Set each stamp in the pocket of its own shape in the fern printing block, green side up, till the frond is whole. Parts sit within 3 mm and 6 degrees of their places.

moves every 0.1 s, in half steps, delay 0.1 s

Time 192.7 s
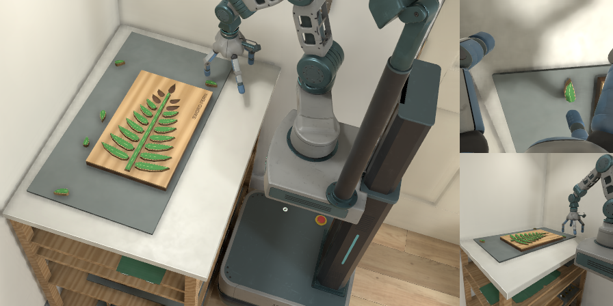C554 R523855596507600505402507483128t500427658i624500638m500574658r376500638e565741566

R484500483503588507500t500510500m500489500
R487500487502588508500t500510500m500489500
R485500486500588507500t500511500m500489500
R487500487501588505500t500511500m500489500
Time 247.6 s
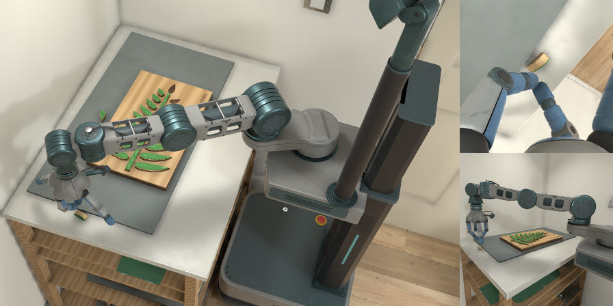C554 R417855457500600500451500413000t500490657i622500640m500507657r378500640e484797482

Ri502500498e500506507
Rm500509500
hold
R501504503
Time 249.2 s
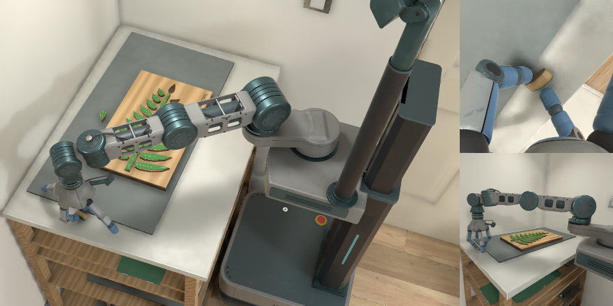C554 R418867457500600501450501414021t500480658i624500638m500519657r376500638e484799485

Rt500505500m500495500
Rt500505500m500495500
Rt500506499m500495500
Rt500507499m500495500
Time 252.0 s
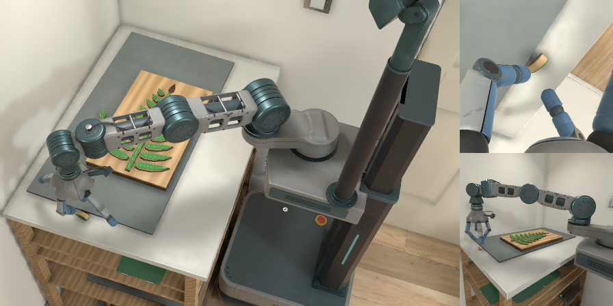C554 R418855457500600500449500414027t500477657i624500638m500522657r376500638e485791485

R500556500
R500558500
R502544501
R502528501
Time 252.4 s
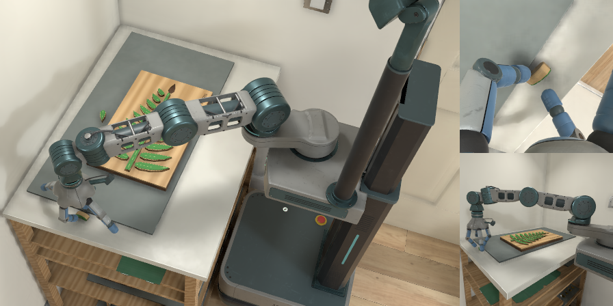C554 R419866457500600500449500414027t500477657i624500638m500523657r376500638e485794485

R500512500
hold
Rt500503501m500495500
hold
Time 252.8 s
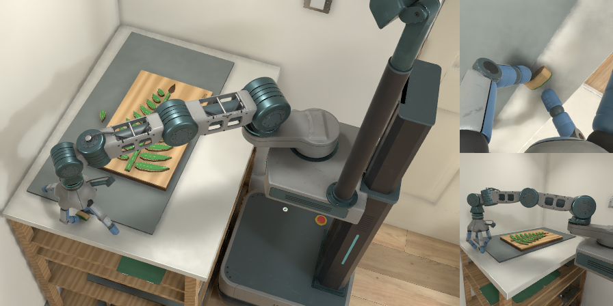C554 R419867457500600501449500414026t500478657i624500638m500523657r376500638e485795485

Rt500504501m500495500
Rt500505500m500495500
Rt500505500m500495500
Rt500506499m500495500
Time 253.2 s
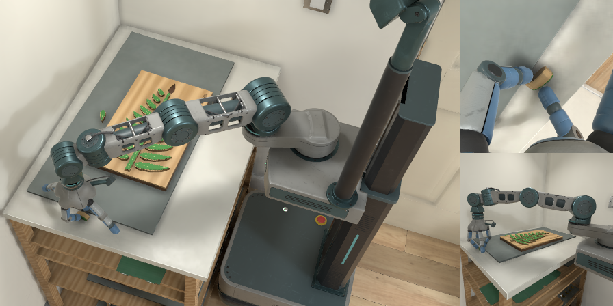C554 R419867457500600501449501414017t500481658i624500638m500516657r376500638e485795485

Rt500507499m500495500
Rt500507499m500495500
R495514492497500501500t500507499m500495500
R495514492t500504498m500499499
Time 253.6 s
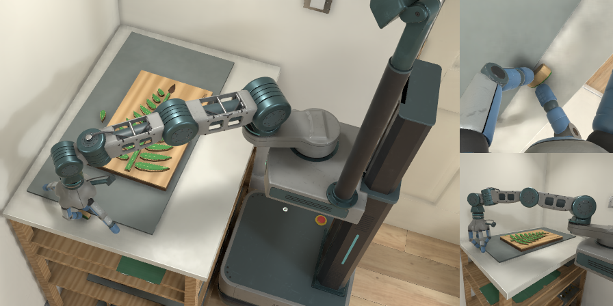C554 R419867458500600501449501414010t500482659i624500638m500511658r376500638e485795485

Rt500506497i497500502m500496498r503500502
Ri494500505r506500505
R495508492m500496498
R495498492t500507498
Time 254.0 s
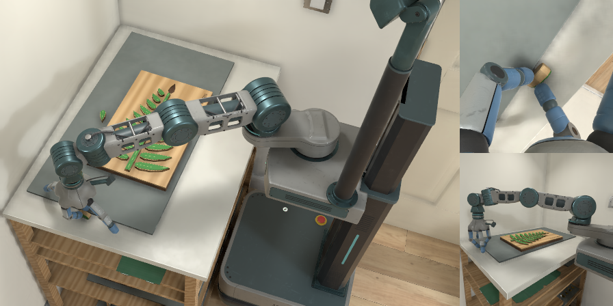C554 R419867458501600501448501414008t500482659i620500641m500510657r380500641e485795485

R497480493i497500503r503500503
R500456500t500503499i496500503r504500503
R499444502t500501499i496500503r504500503
R500448500m500499500
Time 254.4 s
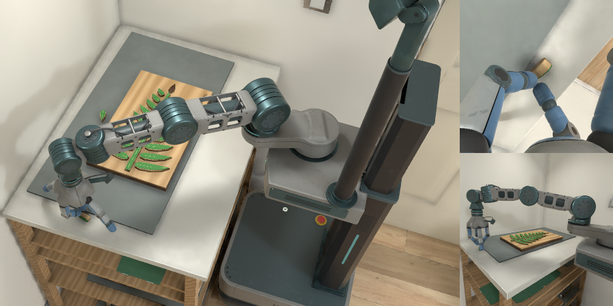C554 R419861457500600500449500414000t500488657i616500645m500507656r384500645e485793485

R501464498t500503501i509500493m500499502r491500493
R501482503t500502501
R501496503t500503501m500499501
Rt500501499m500498499
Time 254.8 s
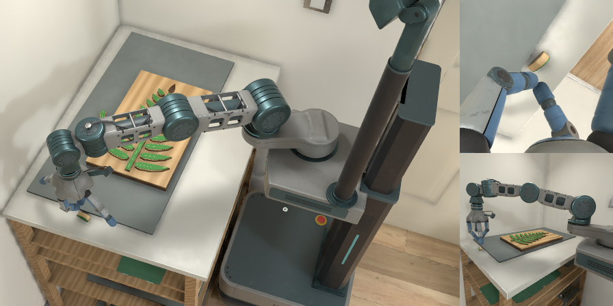C554 R419855457500600500449500414000t500490658i623500639m500507658r377500639e485790485

Rt500503498i499500501m500495497r501500501
R500500500t500503498i497500503r503500503
R501500503500502500500t500502499m500496498
R509498508503512499500t500483506i499500501m500517506r501500501
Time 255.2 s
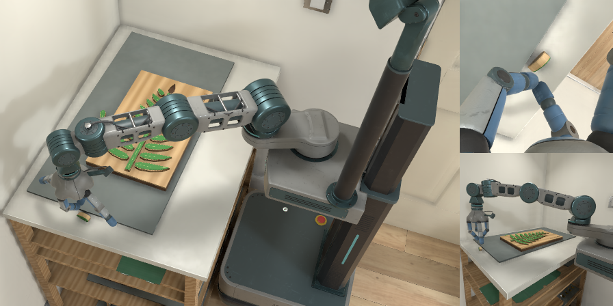C554 R419855457500600500449500414000t500490657i622500640m500506657r378500640e485790485

R522494518505524499500t500453509i502500498m500557509r498500498e513484513
R537494527508540495500t500429502i503500497m500575503r497500497e518470520
R547498538510554495500t500444496m500567494e523464523
R549500539511558497500t500464491
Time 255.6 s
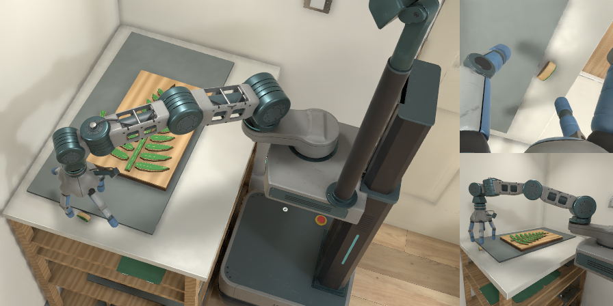C554 R424854461502600504431504428115t500431665i623500639m500565666r377500639e488786488

R548500536511554497500
R538500530510542499500m500507497
R525504520508528498500
R514504508504514498500
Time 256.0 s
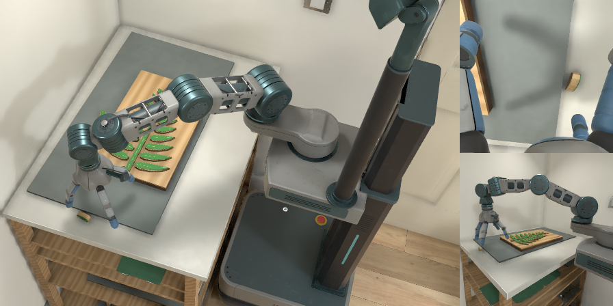C554 R433854468505599510410509457160t500408657i624500638m500592658r376500638e493779493

hold
hold
hold
R500522500
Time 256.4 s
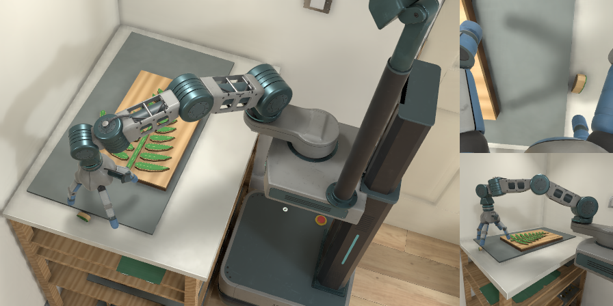C554 R434855469507599510408510461160t500408657i624500638m500593658r376500638e493779493

R499542502
R499548502
R500540500
R501532498e496520502
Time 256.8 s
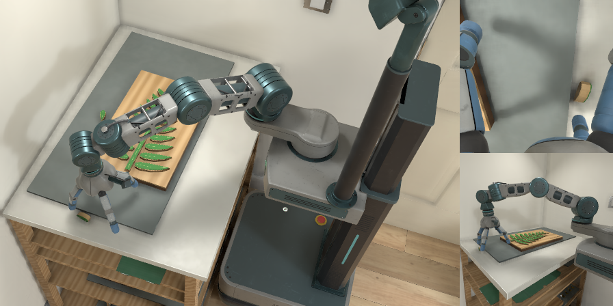C554 R434863469507599511409511461160t500408657i624500638m500593658r376500638e493782493

R500524500e498516503
R505514499e503510507
R511504497
R514500497
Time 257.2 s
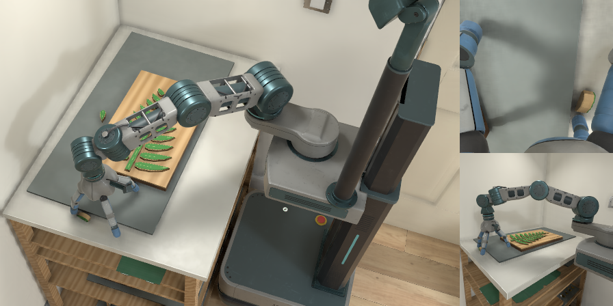C554 R435867469507599511409510461160t500408657i624500638m500593658r376500638e492786494

R515500495
R519500493
R520498494
R520498494
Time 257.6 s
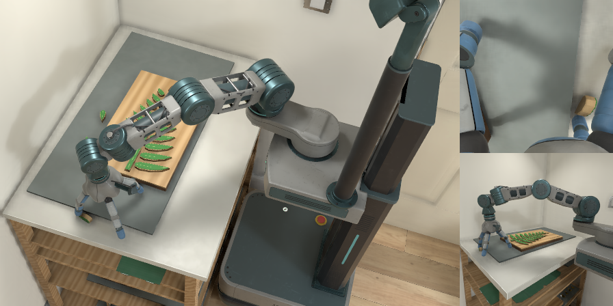C554 R438867467507599511409510461160t500408657i624500638m500593658r376500638e494785495

R522500495
R523500493
R523500493
R522500490
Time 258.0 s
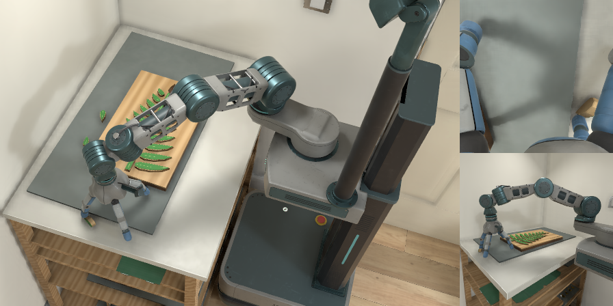C554 R443867466506599510409510461160t500408657i624500638m500593658r376500638e497783496

R521500492
R521498492
R522498495
R523500493
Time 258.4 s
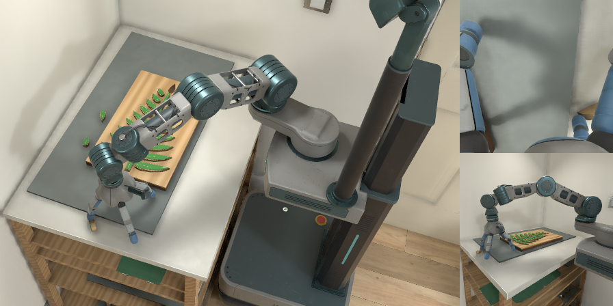C554 R448867464506599510409510461160t500408657i624500638m500593658r376500638e500781496

R523500493
R520500494
R518498494
R510498495
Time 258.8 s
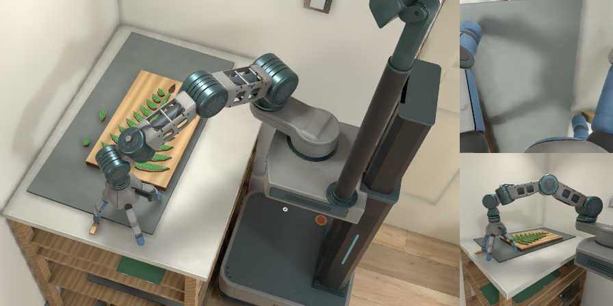C554 R452867463506599510409510461160t500408657i624500638m500593658r376500638e502779496

R503492499
R500480500
R499466502
R500452500e509484505
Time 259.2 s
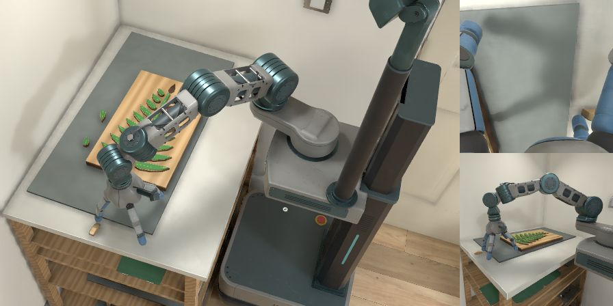C554 R453864462507599510409510461160t500408657i624500638m500593658r376500638e503777497

R498446499500496500500e508486502
R490462497497484498500e496490500
R483484494494470494500e487500502
R478498494492466493500
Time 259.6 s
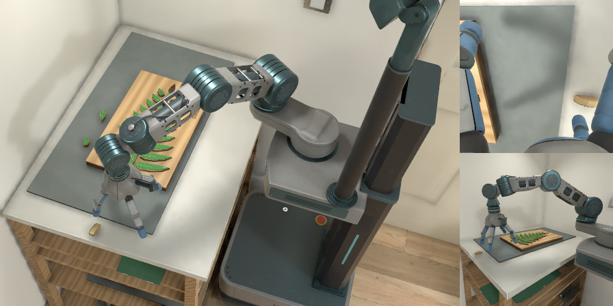C554 R452855462507599509412510453160t500408657i624500638m500593658r376500638e504774497

R481498493493468496500
R490498497497482498500
R498500499498494499500
hold
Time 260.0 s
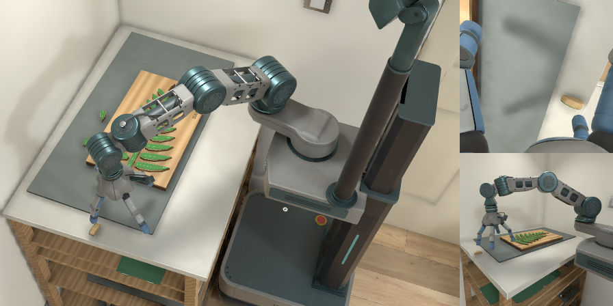C554 R449855461508599507422511438160t500408657i624500638m500593658r376500638e501776497

R499500502
R498500499499502502500t500507500m500494500
R491498492501516503500t500513500m500488500
R481496486500534504500t500512500m500489500
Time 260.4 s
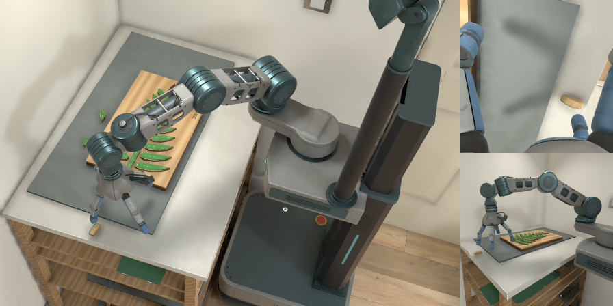C554 R448855460508600506420510441152t500415658i624500638m500587658r376500638e501776497

R467500473500554507500t500512500m500489500
R459502468500570507500t500512500m500489500
R455504463499576509500t500512500m500489500
R455506463499578509500t500512500m500490500e476530467
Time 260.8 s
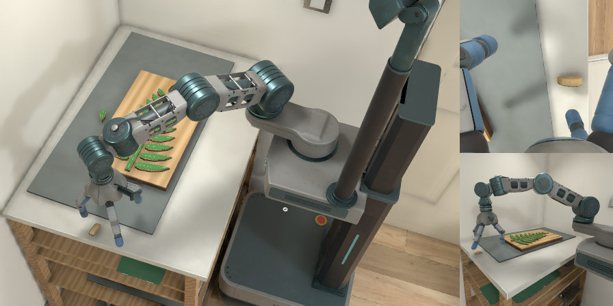C554 R441855455506600504403506478126t500429658i624500638m500574658r376500638e497778493

R456504464498576508500t500512500m500489500
R457506467498570508500t500512500m500489500
R466506475498554508500t500512500m500489500
R478506482497538505500t500512500m500489500
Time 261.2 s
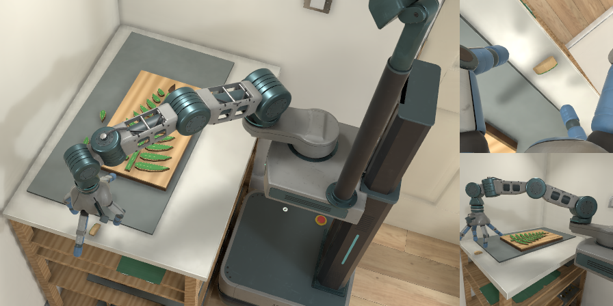C554 R432856447502600501405501530098t500445658i624500638m500562658r376500638e492784486

R488502493498520503500t500512500m500489500
Rt500512500m500488500
Rt500512500m500487500
Rt500512500m500487500
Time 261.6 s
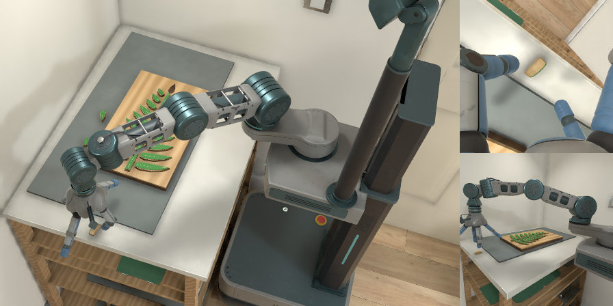C554 R429857446500600500409500542065t500462658i624500638m500546658r376500638e491786484

Rt500513500m500486499
Rt500511500m500486500
Rt500506500m500487500
Rt500502499m500497499
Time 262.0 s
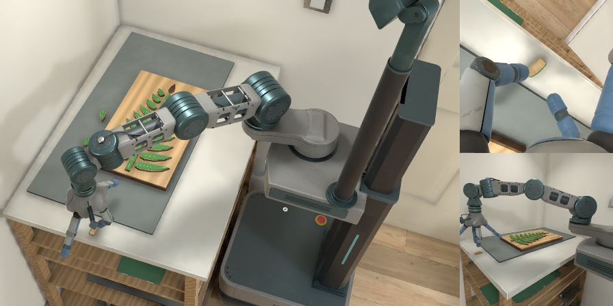C554 R430857446500600500409500542037t500475658i624500638m500532658r376500638e491786484

Rt500508496i499500501m500489495r501500501
R500504500t500501500i500500499m500495500r500500499
R502524501500494500500t500503499i499500501m500492498r501500501
R502546501500488500500t500506498i494500505m500489496r506500505
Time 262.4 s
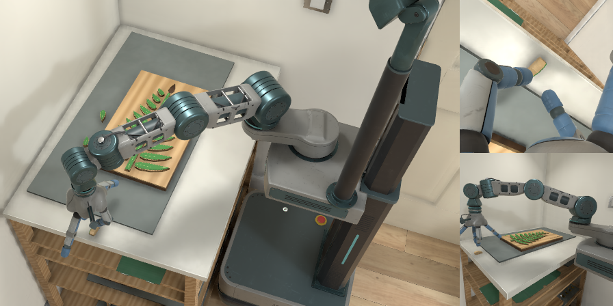C554 R429857446500600500409500542024t500480656i623500639m500523656r377500639e491786484

R501550503t500498501i501500499m500503501r499500499
R499544502t500495502m500504503
R500530500
R500518500
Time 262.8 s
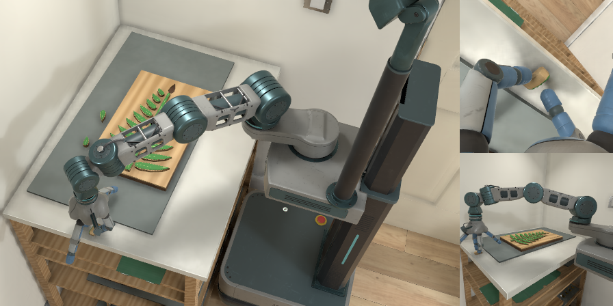C554 R430867446500600500407500537025t500478657i623500639m500522657r377500639e490789484

R500508500e499512502
hold
hold
Rt500504500m500495500
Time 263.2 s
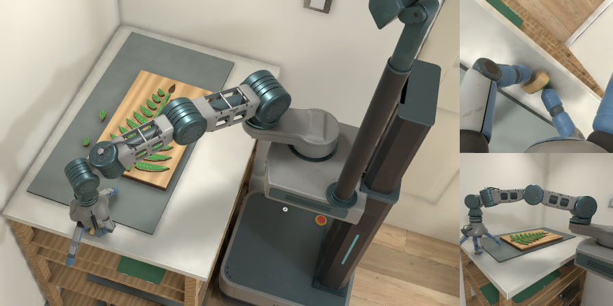C554 R430869446500600500407500537027t500477657i624500638m500523658r376500638e490792484

hold
Rt500504500m500494500
Rt500504500m500494500
Rt500504500m500494500
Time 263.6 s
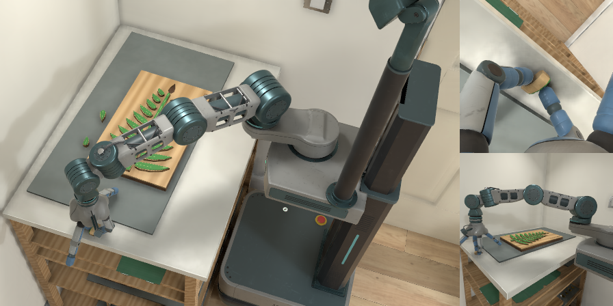C554 R430869446500600500407500537015t500482657i624500638m500516658r376500638e490792484

Rt500505500m500494500
R500498500t500501499i500500501m500497498r500500501
R500494500t500502498i496500503m500496497r504500503
R500486500i494500505r506500505
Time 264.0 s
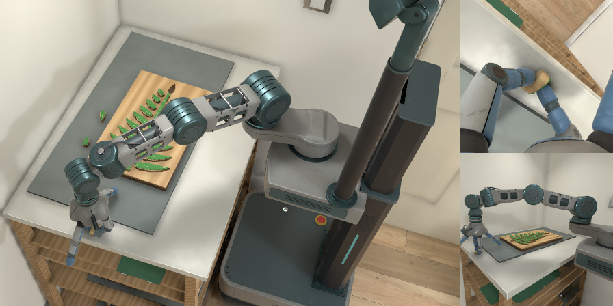C554 R430869446500600500407500537012t500483658i624500638m500515658r376500638e490792484

R500474500t500504499i493500506m500494498r507500506
R500466500
R500464500i496500504r504500504
R502470501
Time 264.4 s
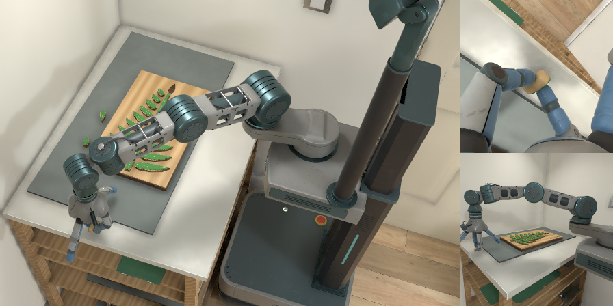C554 R430862446500600500407500537011t500484658i617500645m500514658r383500645e491788484

R502482501
Ri502500498r498500498
hold
hold
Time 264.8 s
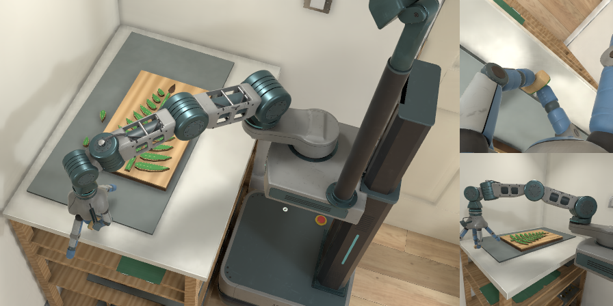C554 R430860446500600500407500537011t500484658i616500645m500514658r384500645e491787484

R504496509500486500500
R511494521500468500500
R517496534500450500500
R524500542500438500500e519486546
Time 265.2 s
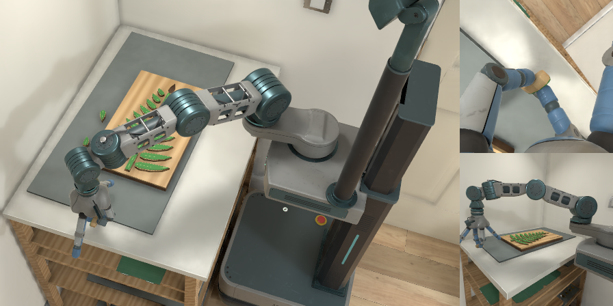C554 R431859449499600500403499522011t500484658i618500644m500514658r382500644e492786486

R526502546499430497500
R527502549499430497500
R524504545501432498500
R524504542500436500500
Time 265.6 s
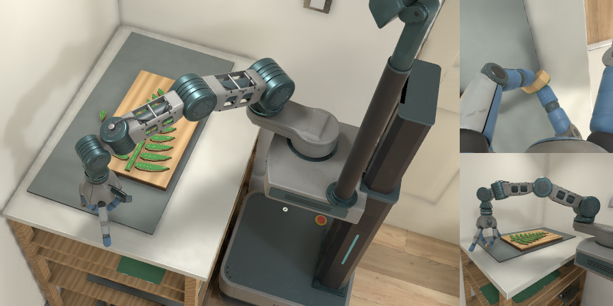C554 R437860459500600500404500472011t500484658i618500644m500514658r382500644e496782496

R520506533500450500500
R512508523500468500500
R505516510501484498500
R502522504
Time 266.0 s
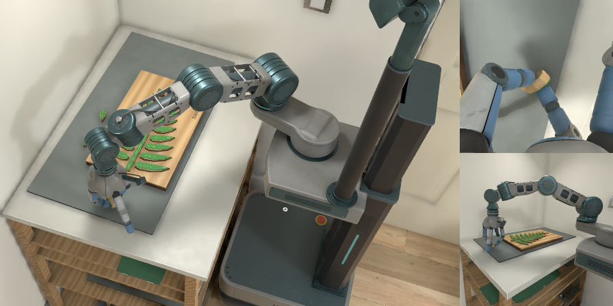C554 R440861465500600500418500443011t500484658i618500644m500514658r382500644e499779502

R500522500
R500516500
R500512500
R500510500
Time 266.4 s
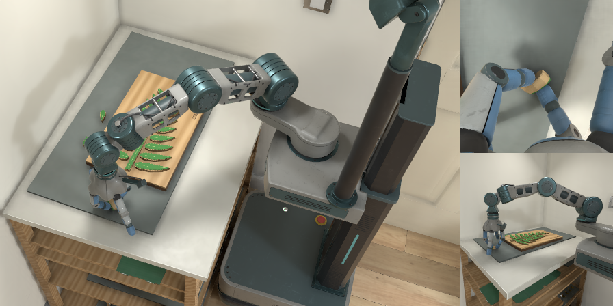C554 R440866465500600500418500442011t500484658i618500644m500514658r382500644e499781502

hold
Rt500502499m500496498
Rt500501499m500499499
Rt500499500m500501500
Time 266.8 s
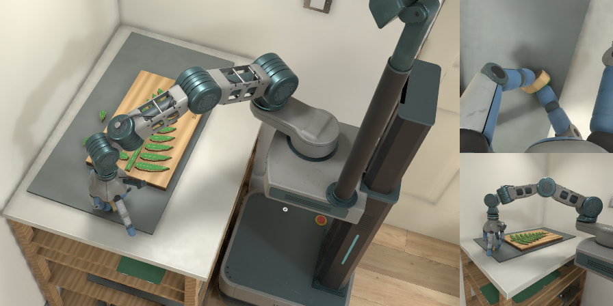C554 R440867465500600500418500442012t500484658i618500644m500514658r382500644e498781502

Rt500497500m500503500
Rt500495500m500505500
Rt500492500i503500497m500509499r497500497
Rt500496500i505500496m500506499r495500496
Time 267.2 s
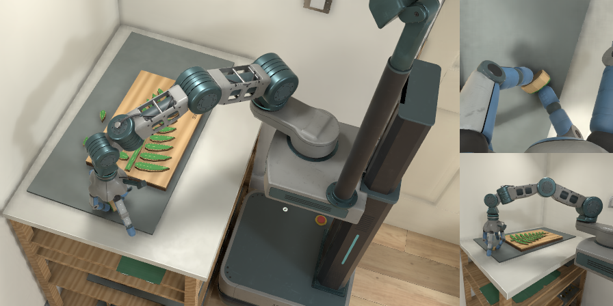C554 R440867465500600500418500443020t500480658i618500644m500518658r382500644e498781502

Ri505500496r495500496
R500498500i504500497r496500497
R500488500
R500476500
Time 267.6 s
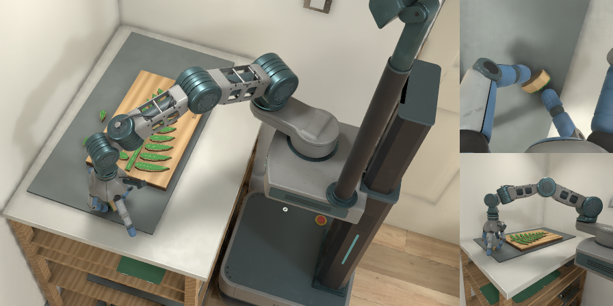C554 R440866465500600500418500443028t500477658i623500639m500523657r377500639e498781502

R500462500i501500499r499500499
R502456501500502500500t500494500m500506500e507484504
R511468497498514499500t500482500m500518500e509488508
R523484493499528497500t500473500m500529500e511490505
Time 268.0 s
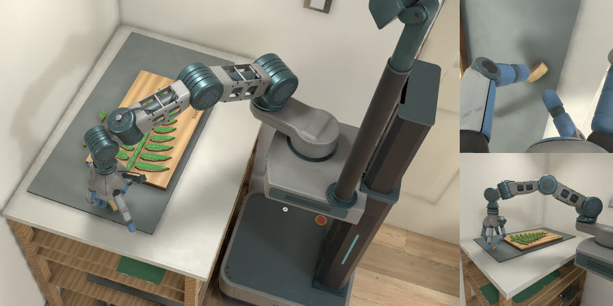C554 R440859465500600500417500444035t500473658i624500639m500526658r376500639e499778502

R538490488499546495500t500471501m500535500e514482504
R550490483500562493500t500464500m500538500e520478505
R554488484500570493500t500462499m500538499
R554488481501570491500t500473499m500526500
